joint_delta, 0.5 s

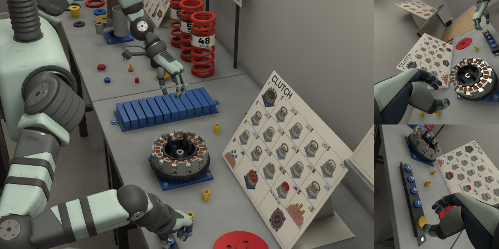R joints 126 129 54 130 65 5 -118, 282 -375 70, 0 0 -100, 86 50 0, 36, tips 13 15 104, 20 63 105, 5 64 105, -8 34 56. L joints 142 -10 -12 128 -53 10 -45, 420 69 192, -2 -18 -98, -64 76 -12, 30, tips 12 -18 104, 20 -61 106, 6 -61 105, -8 -34 55. Torso joints 699. Base. Camera 7 -1276 1054, 27 78 -57, 94 -33 -1

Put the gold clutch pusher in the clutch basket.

R510506431453450517437501t500500500i500500500r500501500 L500500500500500500500499t500500500i500500500m500501500r500500500 B500500500
